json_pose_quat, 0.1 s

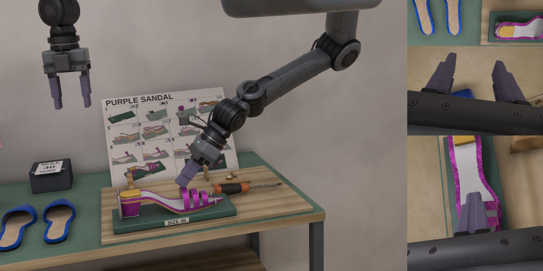R 375 -24 103, 37 53 -76, 82 -57 0, 0. L 509 175 335, 1 -1 -100, -71 -71 0, 56. Base. Camera -415 716 504, 67 -70 -25, -74 -67 -7
{"right": {"position": [0.375, -0.024, 0.103], "rotation": [0.159, -0.831, -0.434, -0.308], "gripper": 0.000}, "left": {"position": [0.509, 0.175, 0.335], "rotation": [0.001, 0.924, -0.383, 0.004], "gripper": 0.056}, "base": [0.000, 0.000, 0.000]}

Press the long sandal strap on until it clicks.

{"right": {"position": [0.372, -0.027, 0.092], "rotation": [0.157, -0.833, -0.435, -0.304]}, "left": {"rotation": [0.001, 0.923, -0.384, 0.004]}}
